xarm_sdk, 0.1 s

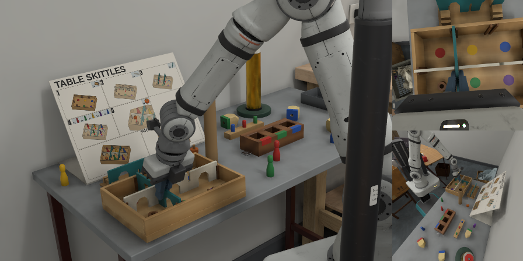R 408 321 56, 36 10 -93, 28 -96 0, 5. Camera -613 614 641, 87 -33 -38, -37 -93 -5
arm.set_servo_cartesian([407.8, 321.4, 55.9, 179.9, -22.3, 16.1])
arm.set_gripper_position(42)

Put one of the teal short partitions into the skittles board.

arm.set_servo_cartesian([407.9, 321.4, 55.7, 179.9, -22.2, 16.1])
arm.set_gripper_position(174)
